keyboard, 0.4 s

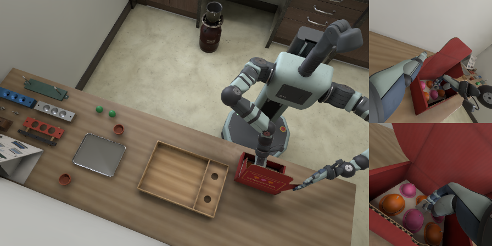R 404 1299 290, 14 97 -22, -35 -16 -92, 0, tips 13 35 103, 17 44 105, 5 44 105, -11 40 102. L 547 1175 277, -85 17 51, 48 -19 86, 25, tips 46 -87 62, 22 -121 81, 4 -129 86, -15 -123 81. Base. Camera 1354, 2 92 40, 100 -2 0

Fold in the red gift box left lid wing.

L> a45 w39 q11
